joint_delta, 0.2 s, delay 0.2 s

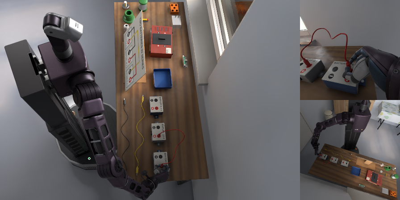R joints -21 66 -30 50 21 52 101, 294 -500 66, 40 65 -64, 89 -46 8, 5, tips 17 25 91, 16 48 93, 6 38 52, -9 36 47, -18 35 43. Torso joints 727. Base. Camera 57 -622 1503, 22 31 -92, 90 -43 7

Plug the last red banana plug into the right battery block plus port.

R476512513524516492491506t498498500i499509499m500498508r500497504l500498504 B500500500
